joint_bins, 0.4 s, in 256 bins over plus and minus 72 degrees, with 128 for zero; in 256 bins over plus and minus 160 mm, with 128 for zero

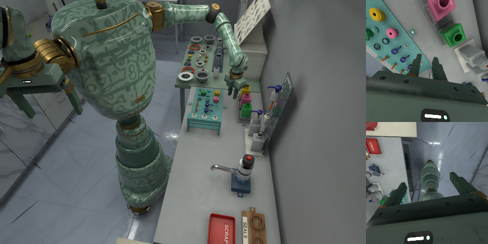R joints 158 78 -118 124 -118 147 -144, 279 -361 522, 0 0 -100, -72 -69 0, 110. L joints 84 67 -110 95 103 -73 124, 418 412 153, 1 1 -100, 95 -30 1, 28. Torso joints 457. Base. Camera 782 -453 880, -44 53 -72, 78 63 -1

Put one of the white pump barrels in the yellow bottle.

128 128 128 128 128 128 128 255 127 112 128 140 121 123 150 66 128 128 128 128
